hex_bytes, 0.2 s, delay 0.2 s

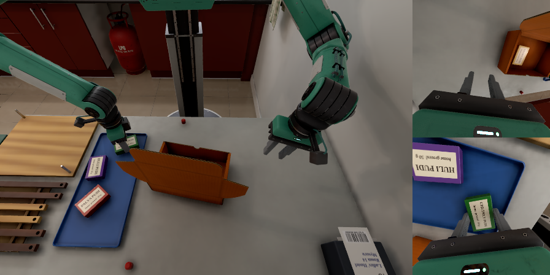R -308 591 402, 0 100 1, -39 -1 92, 55. L 193 459 279, -20 98 4, -96 -20 19, 35. Base. Camera 619, 0 81 58, 100 0 0

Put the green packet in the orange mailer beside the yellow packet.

7F67F76917F98007F2874800800800800800800AE5800800800
